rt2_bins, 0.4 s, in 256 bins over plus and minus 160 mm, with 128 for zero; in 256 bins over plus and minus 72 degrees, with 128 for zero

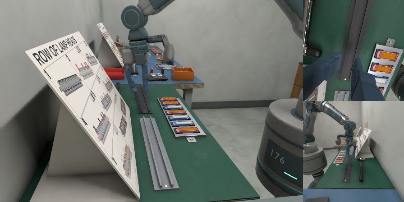R 489 -365 62, -11 5 -99, -93 34 12, 26. Base. Camera 783 357 310, -39 -85 -35, -91 40 2

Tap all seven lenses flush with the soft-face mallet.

0 190 88 122 128 128 126 183 128 128 128
